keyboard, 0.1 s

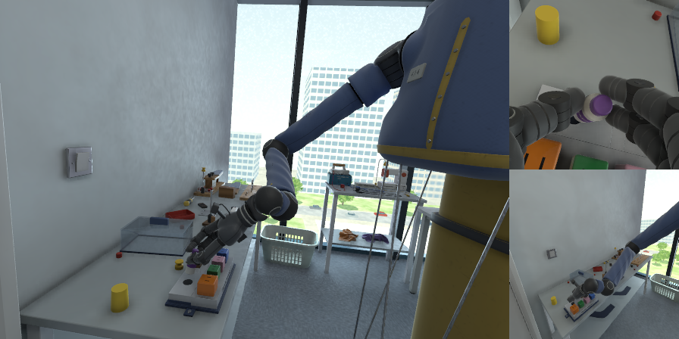R -145 349 638, -74 67 7, -5 -16 99, 15, tips 0 -20 176, 15 14 176, -15 21 178. Base. Camera 464, 1 15 99, 100 -7 0

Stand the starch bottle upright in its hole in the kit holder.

> f2 s4 i1 e1 x15 thumb 0 1 -1 index 0 -1 -1 middle 0 -1 -1
